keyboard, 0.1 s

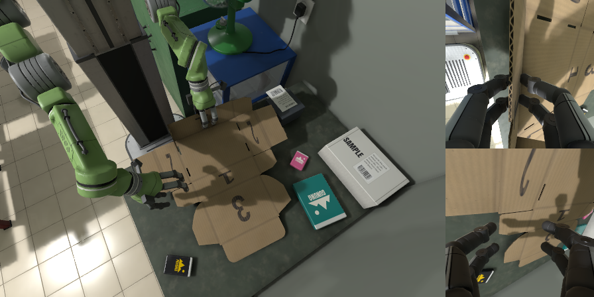R -140 694 165, 52 85 8, 74 -49 47, 66, tips 18 -41 147, 18 41 146, -18 41 147, -18 -41 147. L -38 682 413, 14 94 -30, 42 -33 -85, 0, tips 18 5 145, 18 -8 145, -18 -9 145, -18 4 146. Base. Camera 799, 2 91 42, 100 -2 0

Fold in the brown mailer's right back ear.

R> d1 f16 s3
